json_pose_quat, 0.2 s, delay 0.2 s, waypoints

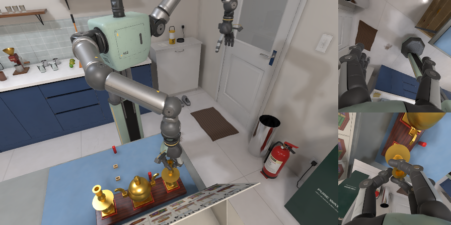R 662 -255 228, 0 0 -100, -99 -15 0, 24, tips 0 -11 142, 23 -4 142, 0 31 147, -23 -5 142. L 456 472 517, 0 0 -100, 0 -100 0, 126, tips 0 76 145, 23 -74 147, 0 -74 147, -23 -74 147. Base. Camera 990 -592 906, -55 55 -63, 73 68 -3
{"right": {"position": [0.662, -0.255, 0.228], "rotation": [0.001, 0.758, -0.652, 0.000], "gripper": 0.024, "thumb": [0.000, -0.011, 0.142], "index": [0.023, -0.004, 0.142], "middle": [0.000, 0.031, 0.147], "ring": [-0.023, -0.005, 0.142]}, "left": {"position": [0.456, 0.472, 0.517], "rotation": [0.001, 1.000, 0.000, -0.001], "gripper": 0.126, "thumb": [0.000, 0.076, 0.145], "index": [0.023, -0.074, 0.147], "middle": [0.000, -0.074, 0.147], "ring": [-0.023, -0.074, 0.147]}, "base": [0.000, 0.000, 0.000]}

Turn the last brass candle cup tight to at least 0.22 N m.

{"right": {"position": [0.660, -0.265, 0.230], "rotation": [0.000, 0.418, -0.908, 0.000], "gripper": 0.010, "thumb": [0.000, 0.012, 0.129], "index": [0.023, -0.003, 0.144], "middle": [0.000, -0.004, 0.134], "ring": [-0.023, -0.004, 0.143]}, "left": {"position": [0.455, 0.472, 0.517], "rotation": [0.001, 1.000, 0.000, 0.000]}}
